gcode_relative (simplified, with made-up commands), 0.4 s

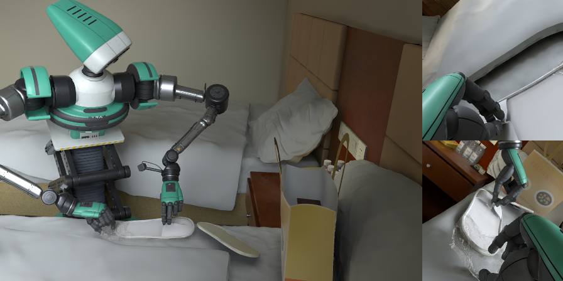R 451 -57 23, 15 39 -91, 34 84 41, 14, tips 15 27 124, 15 67 126, 6 44 75, -10 40 67, -22 39 59. L 522 135 45, 6 -3 -100, -92 38 -7, 0, tips 13 -40 124, 23 -52 126, 6 -54 125, -10 -43 56, -22 -42 51. Camera 1709 -420 819, -81 49 -34, 50 86 5

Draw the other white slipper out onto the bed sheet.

T1 G91 G1 X0.0 Y-0.1 Z0.0 A0.0 B0.0 C0.0 S17.1
T2 G91 G1 X3.2 Y4.3 Z0.4
